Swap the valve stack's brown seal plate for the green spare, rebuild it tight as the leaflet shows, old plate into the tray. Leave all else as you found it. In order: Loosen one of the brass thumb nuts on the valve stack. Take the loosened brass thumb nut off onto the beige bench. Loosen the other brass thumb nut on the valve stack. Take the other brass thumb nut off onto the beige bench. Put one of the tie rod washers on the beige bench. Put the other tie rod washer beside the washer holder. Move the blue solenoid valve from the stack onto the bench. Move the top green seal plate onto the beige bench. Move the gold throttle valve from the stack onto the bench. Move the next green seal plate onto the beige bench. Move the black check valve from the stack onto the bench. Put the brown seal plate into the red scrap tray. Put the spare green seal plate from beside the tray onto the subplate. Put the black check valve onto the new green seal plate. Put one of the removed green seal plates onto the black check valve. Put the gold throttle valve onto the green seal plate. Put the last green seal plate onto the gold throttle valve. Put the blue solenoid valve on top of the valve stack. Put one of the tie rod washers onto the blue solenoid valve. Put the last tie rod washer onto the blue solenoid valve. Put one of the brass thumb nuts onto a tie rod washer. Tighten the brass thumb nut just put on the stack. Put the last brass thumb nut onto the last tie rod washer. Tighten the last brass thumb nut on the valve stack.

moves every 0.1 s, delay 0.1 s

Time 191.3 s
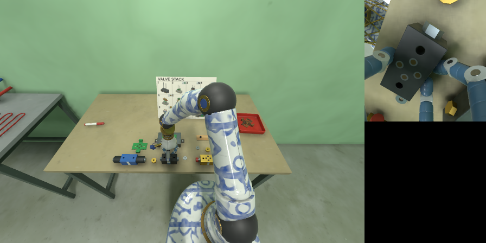C548 R483674341500598479502521598036t500452647i510510643m489510643e523553316 E500548

Rt500535489i480482482m520482482
Rm520482483
hold
hold
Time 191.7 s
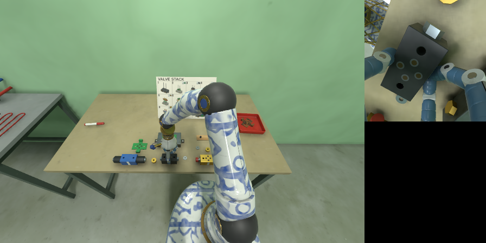C548 R483674341500598479502521598031t500454646i505510641m494511641e523552316 E500548

Rt500534490m520481482
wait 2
R500496500
R500490500
R500478501
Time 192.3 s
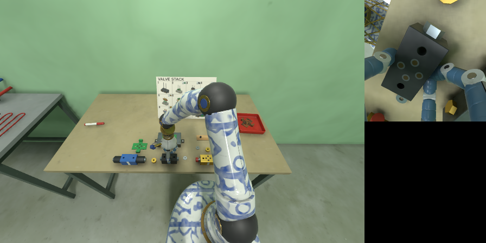C548 R483674340500598479502521598031t500455646i505511642m494511642e523552316 E500548

R500467503i480480481m520480481
R500454507500500500500
R499447512501500500500
R498445517
